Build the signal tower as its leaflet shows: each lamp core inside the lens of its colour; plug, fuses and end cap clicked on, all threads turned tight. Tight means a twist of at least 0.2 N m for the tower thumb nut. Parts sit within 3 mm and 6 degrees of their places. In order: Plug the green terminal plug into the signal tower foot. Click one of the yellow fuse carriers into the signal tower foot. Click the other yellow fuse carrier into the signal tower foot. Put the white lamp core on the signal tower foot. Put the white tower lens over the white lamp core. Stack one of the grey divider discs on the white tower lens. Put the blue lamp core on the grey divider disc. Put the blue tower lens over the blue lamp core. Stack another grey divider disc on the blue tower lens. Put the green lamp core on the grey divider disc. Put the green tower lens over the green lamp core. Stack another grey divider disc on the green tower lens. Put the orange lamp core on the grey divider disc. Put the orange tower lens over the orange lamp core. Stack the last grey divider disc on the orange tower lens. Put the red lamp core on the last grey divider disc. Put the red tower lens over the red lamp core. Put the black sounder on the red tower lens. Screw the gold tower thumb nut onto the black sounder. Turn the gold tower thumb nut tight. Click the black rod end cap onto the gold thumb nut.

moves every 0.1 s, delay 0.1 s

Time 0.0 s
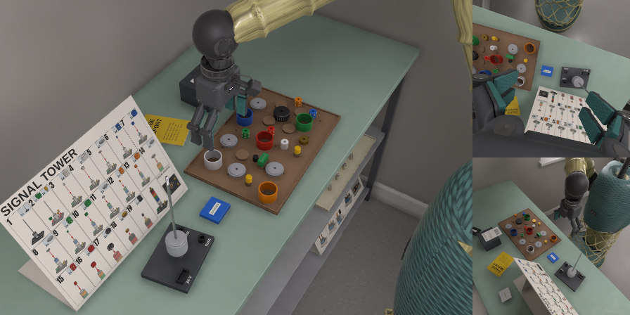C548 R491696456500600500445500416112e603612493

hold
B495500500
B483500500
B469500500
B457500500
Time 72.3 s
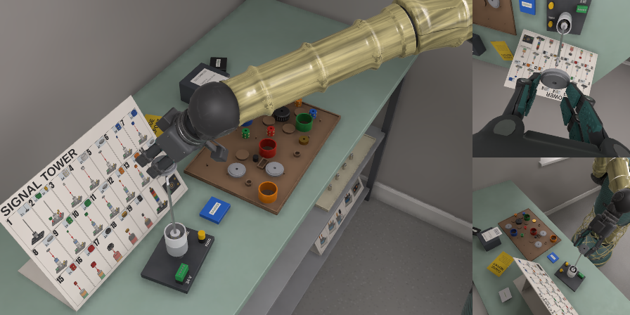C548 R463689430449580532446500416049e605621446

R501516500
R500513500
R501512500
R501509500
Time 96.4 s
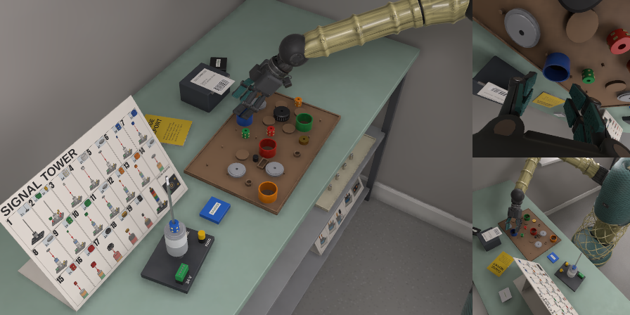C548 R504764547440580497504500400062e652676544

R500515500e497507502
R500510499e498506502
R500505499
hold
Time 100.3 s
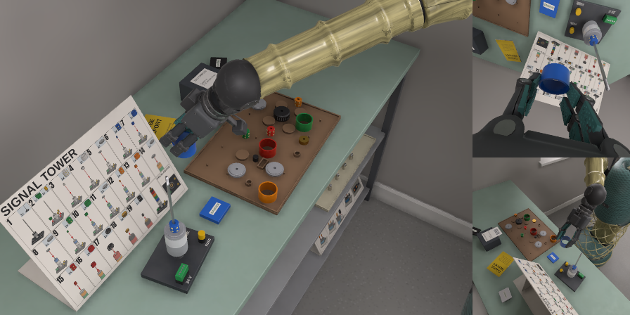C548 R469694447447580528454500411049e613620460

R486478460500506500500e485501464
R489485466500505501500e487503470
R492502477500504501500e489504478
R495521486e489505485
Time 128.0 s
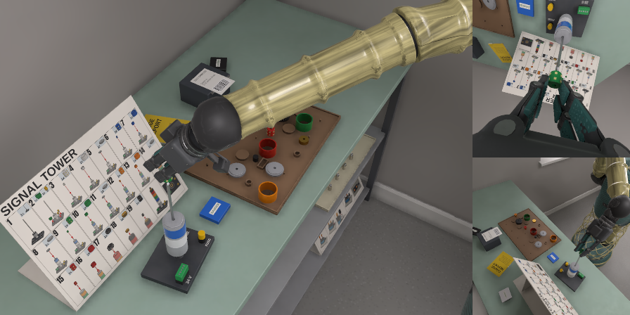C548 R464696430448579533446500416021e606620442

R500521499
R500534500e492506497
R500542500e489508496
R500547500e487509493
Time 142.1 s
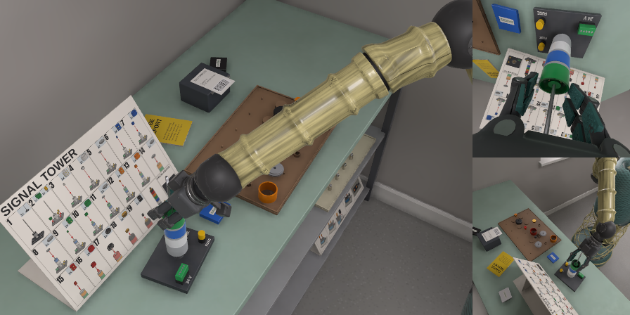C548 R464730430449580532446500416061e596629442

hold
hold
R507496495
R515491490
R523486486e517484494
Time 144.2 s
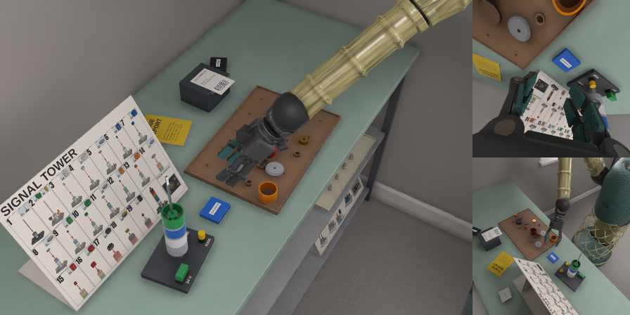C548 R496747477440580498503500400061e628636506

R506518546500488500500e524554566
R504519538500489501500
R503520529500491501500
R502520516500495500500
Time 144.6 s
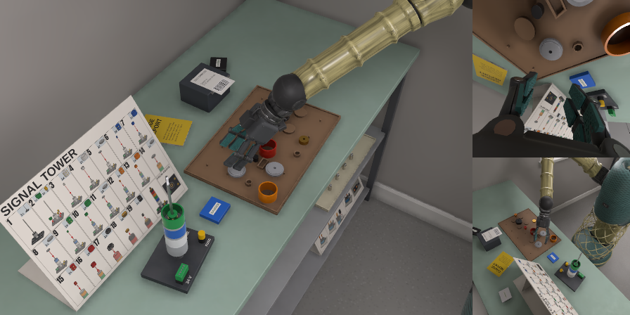C548 R498756494441580488520500402061e637657529

R500517507500498500500
R500510501
R500503499
hold
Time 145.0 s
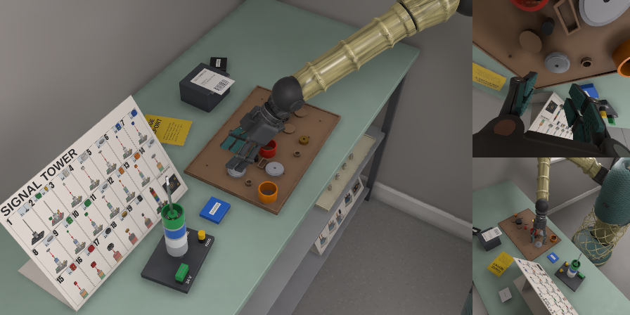C548 R498761496441580487521500402061e636661531

hold
hold
hold
R500506500
R499514501
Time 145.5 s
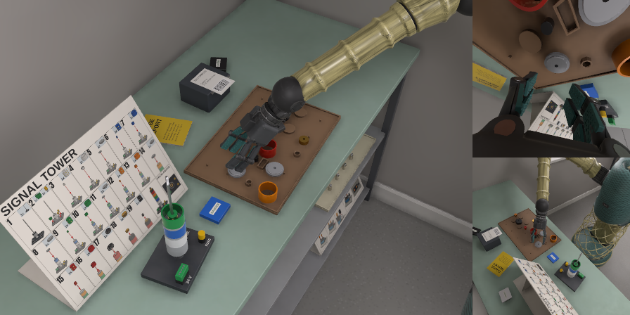C548 R498762496441580487521500402061e636661531

R499519501e493507501
R499519500e493507500
R500515500e494504499
R500510499e496502499
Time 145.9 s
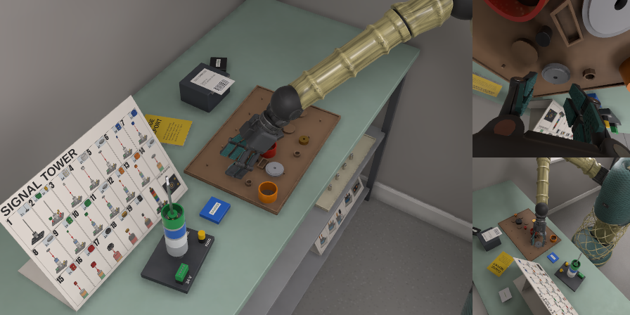C548 R498770496441580487521500402061e632663531

hold
hold
R500500500
R500500500500500500478
hold
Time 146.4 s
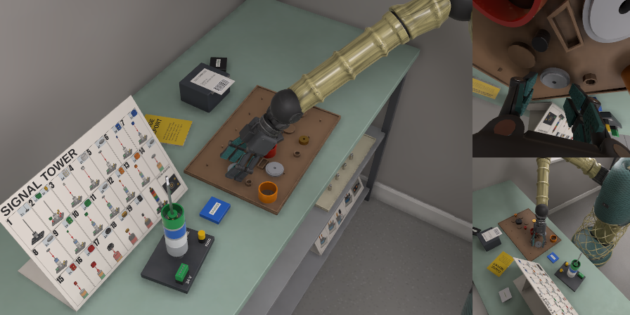C548 R498771496441580487521500402061e632664530

hold
hold
hold
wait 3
R500491500
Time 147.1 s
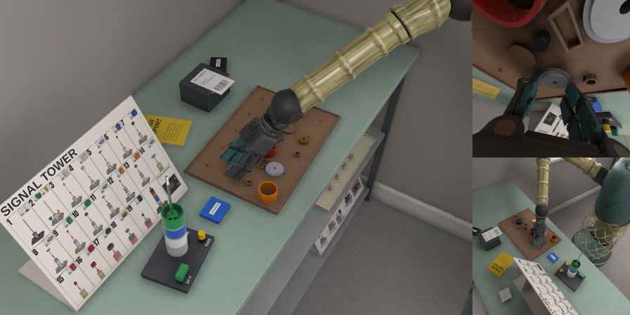C548 R498771496441580487521500402047e632664530

R500479499
R499466497500501500500
R497457494500502500500e510484495
R492455486500505499500e502475485
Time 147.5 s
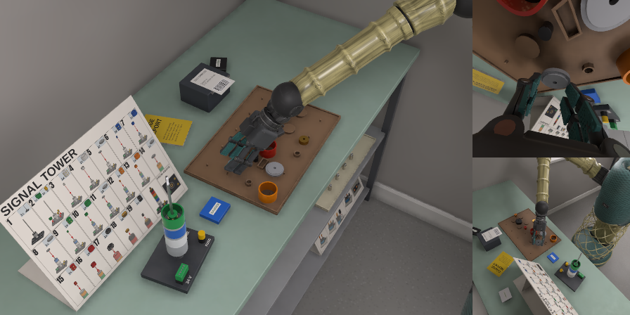C548 R498760495441580488520500402047e636659529

R486456478500508499500e491465471
R482457472501511500500e485459461
R481458469501512500500e484459456
R482459468500511500500
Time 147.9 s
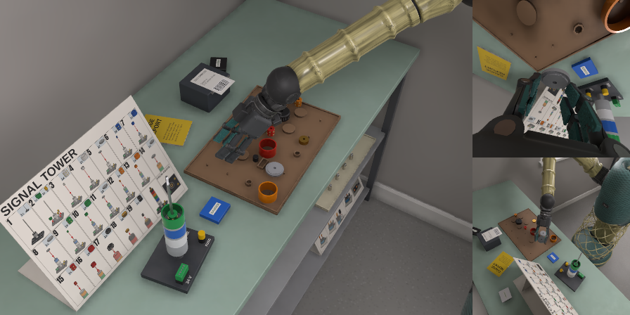C548 R491741486440580496507500400047e631643514

R482460468500511500500
R482461466500512500500
R482461465500512500500e485473453
R482462464500512500500e486477455
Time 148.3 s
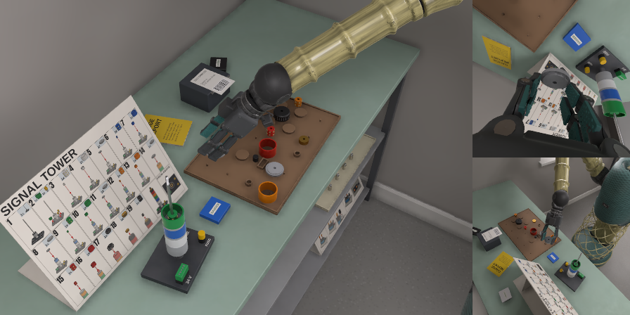C548 R483723472440580506489500401047e624629494

R482463464500511500500e486480454
R482463463501511500500e486483453
R483463463501512500500
R483463463500512500500
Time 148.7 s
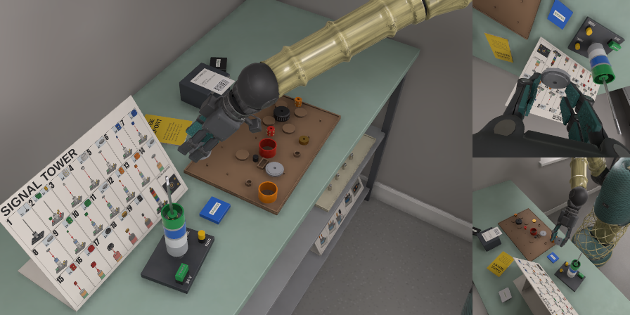C548 R476707456442580517472500404047e618621474

R483464463500511500500
R482464464500511500500e484496458
R483466465500511500500e483499460
R485473469500510500500e484501462
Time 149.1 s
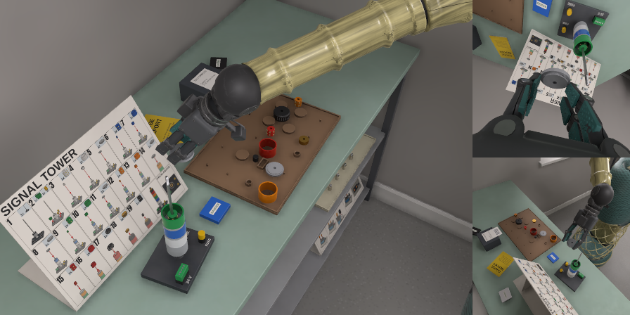C548 R468691440446580526456500410047e611619455

R487482474500509501500e486503467
R491498483500506501500
R496512492
R499512499
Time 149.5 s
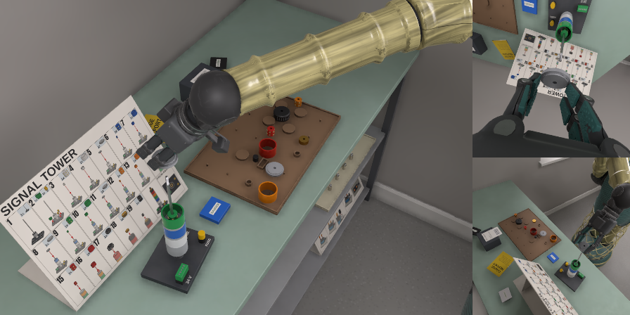C548 R463686430449580532446500416047e606621445

hold
hold
hold
R500508499
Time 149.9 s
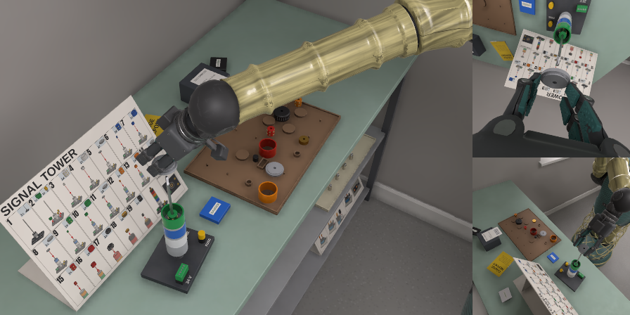C548 R463688430449580532446499416047e606621445

R500515499
R500516499501500500500
R501513500
R501511500
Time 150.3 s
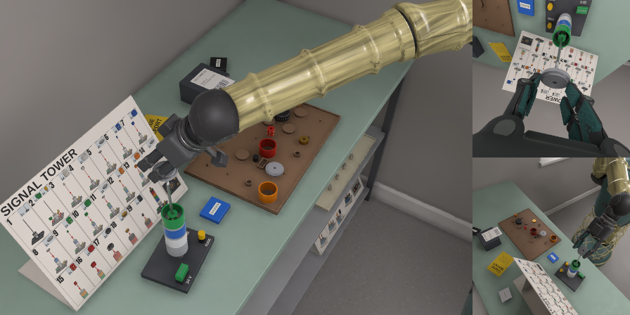C548 R463694430449580533446500416047e605621443

R501509500e497502503
R500506500
hold
hold
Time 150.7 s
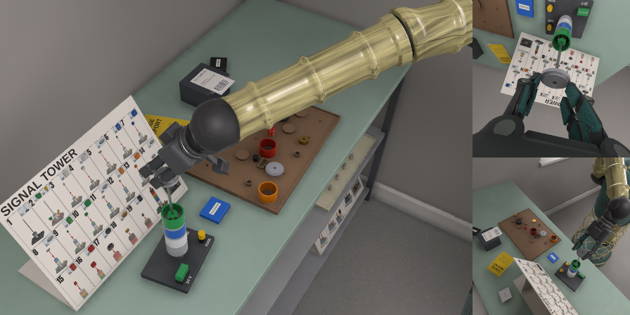C548 R463697430449580533446500416047e604622444

hold
R500508500
R500517500
R500528500
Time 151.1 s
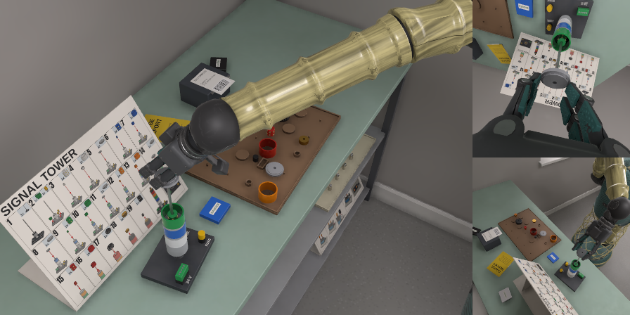C548 R463700430449580533446500416047e604622443

R500535500
R500540499e490508496
R501539499e489509497
R501532500
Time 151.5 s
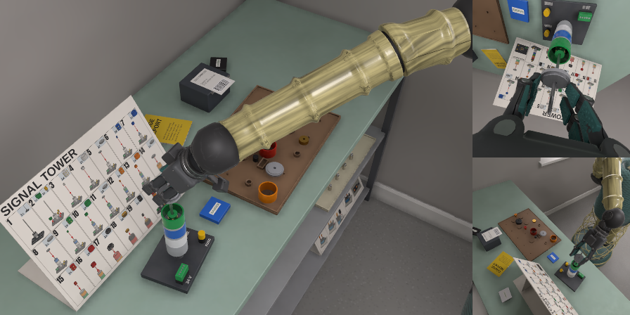C548 R463715430449580533446500416047e600625441

R501525500
R500517499
R500511499
hold
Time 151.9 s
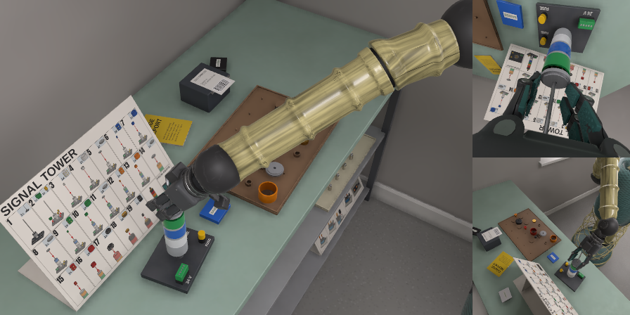C548 R463725430449580533446500416047e597627439

hold
R500501500
hold
R500501500499500500514
hold
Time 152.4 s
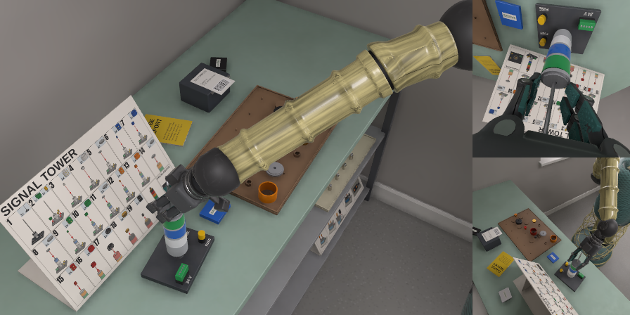C548 R463726430449580533446500416047e597627439

hold
R500499500
hold
hold
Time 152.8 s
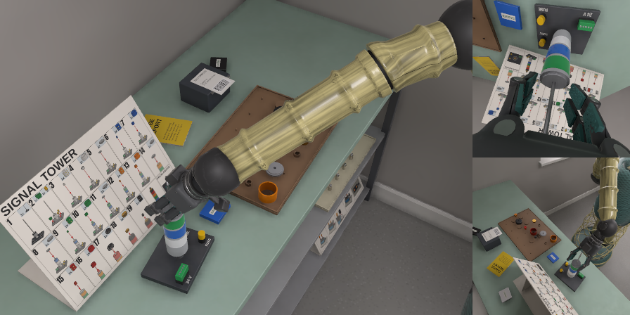C548 R463726430449580532446500416062e597627440

hold
R508495495
R517490490
R525485484e519483493
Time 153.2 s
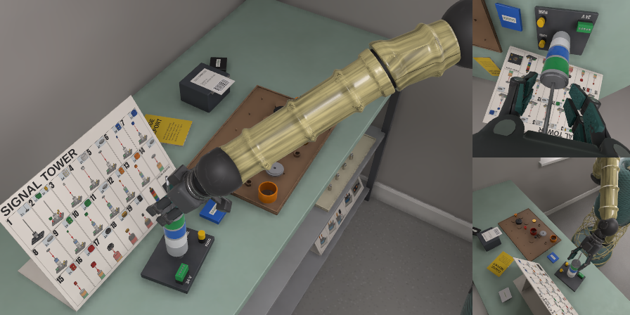C548 R467724428449580532446500416062e600625438

R529484483e522481494
R531488490500499499500e524481498
R531494499500497499497e525483504
R531500513500496500500e525485513
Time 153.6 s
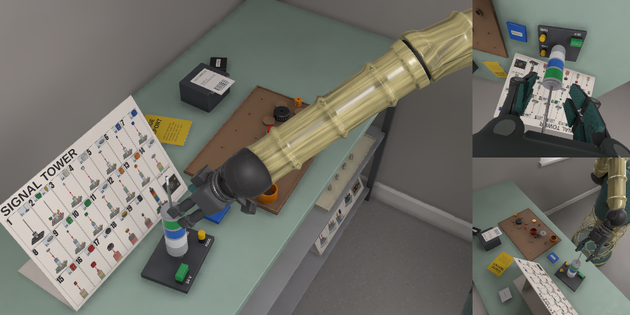C548 R480719424448580531448500415059e611616437

R530504526500495500500e525487522
R526508537500494499500e522490530
R522510544500494499496e519494535
R520512547500494499500e518497539
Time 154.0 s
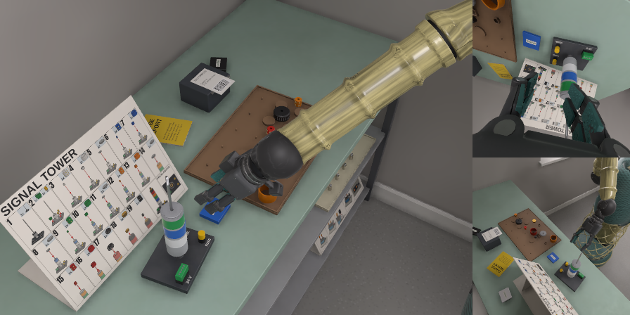C548 R491722439446580527455500410054e621612448

R521512548500494500500e519499540
R521511549500494500500
R521510548500493500496
R520511548500493500500e521505543
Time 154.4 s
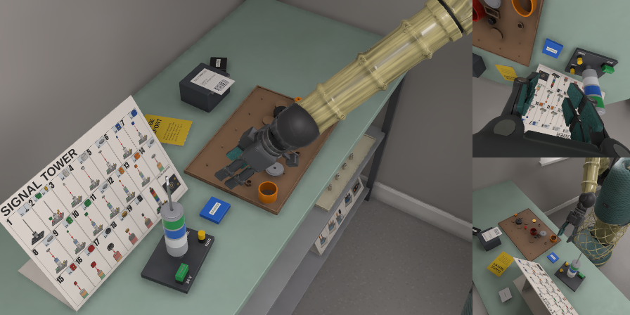C548 R501727460443580521465500406050e630611465

R520511549500494499500e522508545
R521511550500494499500e523510546
R521510548500494500496e525513548
R520510548500494500500e527516549
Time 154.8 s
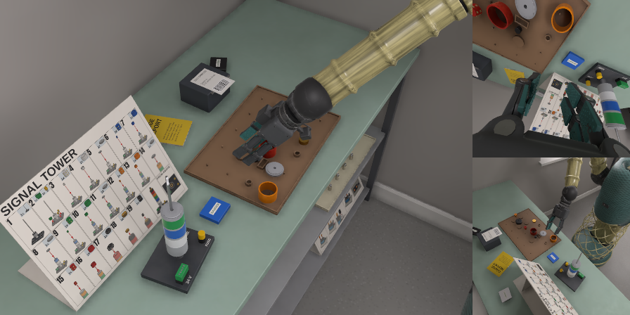C548 R510732481442580515474500403046e640616486

R520511548500494500500e529520551
R520511548500494500500e532524552
R521511549501494500496e534529553
R521511549501494500500e536533552
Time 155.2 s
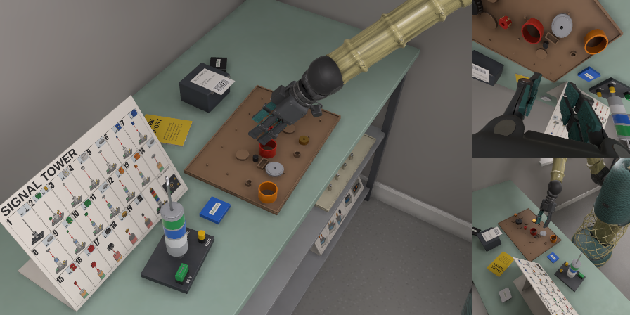C548 R519737502441580510484500401042e654627509

R520510549500494500500e538537550
R521510549500494500500e539541547
R521510549500494500496e539543543
R521511548500494500500e538545539
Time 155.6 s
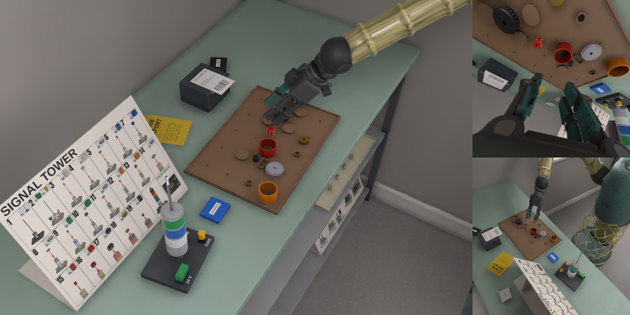C548 R528742524440580504493500400038e671644530

R520511548500493500500e536545534
R520511549501494500500e534545530
R520510548501494500496e532543525
R521510548500494500500
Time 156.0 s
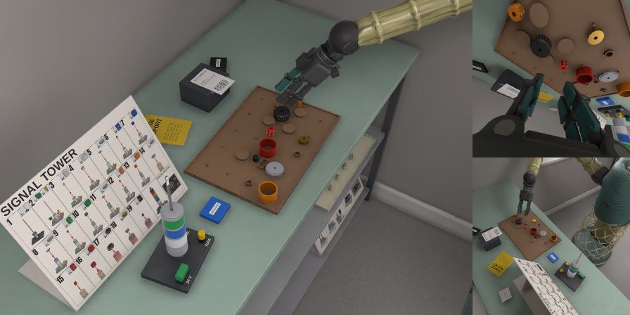C548 R537747545440580498503500400034e686664543

R520511546500494500500
R517513540500495500500
R513515531500496500500
R507517518
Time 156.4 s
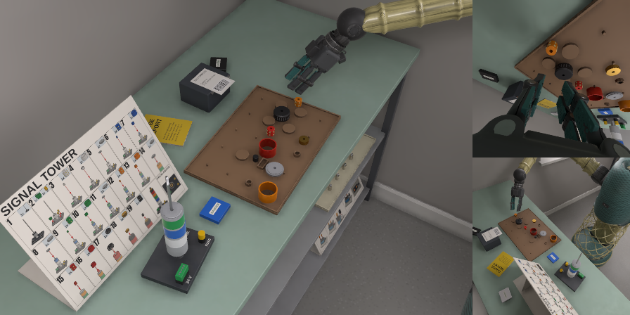C548 R545753563441580493512499401034e695678549

R503517508501499500500e502514505
R501511502e501508503
hold
hold
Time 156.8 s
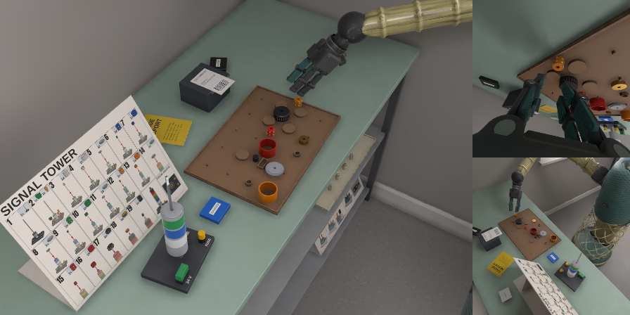C548 R546758565441580492513500401034e695681550

hold
hold
hold
R499506499
R497513498
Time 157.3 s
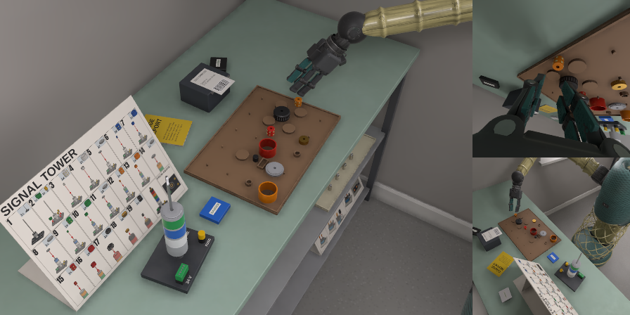C548 R546758565441580493512500401034e695681550

R497519498
R499521499
R500517499500500501500
R500511499
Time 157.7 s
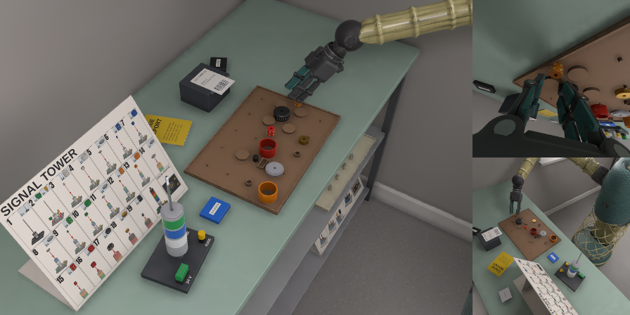C548 R545766564441580493513500401034e692683551

hold
hold
R500499499500500500477
hold
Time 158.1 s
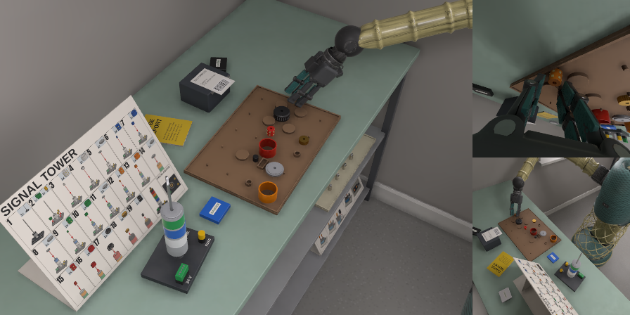C548 R545768564440580493513500401034e692684551

R500500500
hold
hold
hold
R500490499
